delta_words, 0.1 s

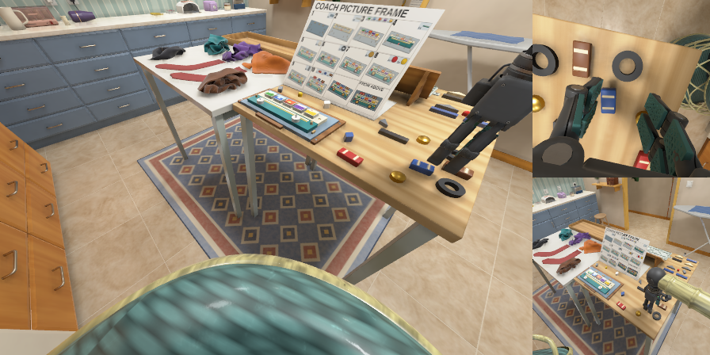R 386 239 281, -1 100 0, -80 0 -60, 59. Base. Camera 1135, 0 74 67, 100 0 0

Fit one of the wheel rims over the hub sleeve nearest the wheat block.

R right 7 down 3 near 5 tipaway 0 B500500500
